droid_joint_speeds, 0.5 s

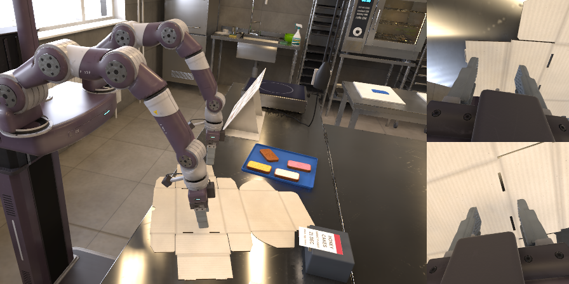R joints -4 54 22 71 15 22 -23, 576 -129 58, 20 11 -97, 24 -97 -6, 56. L joints 1 49 18 82 4 30 9, 513 191 74, 1 -4 -100, 24 -97 4, 56. Torso joints 820. Base. Camera 725 -863 691, -17 87 -46, 97 24 9

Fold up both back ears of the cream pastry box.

[0.22, 0.72, -0.42, -0.91, 0.12, 0.49, -0.43, 0.40, -0.09, 0.41, -0.18, -0.49, 0.02, 0.23, 0.27, 0.40, 0.000, 0.000, 0.000, 0.000]
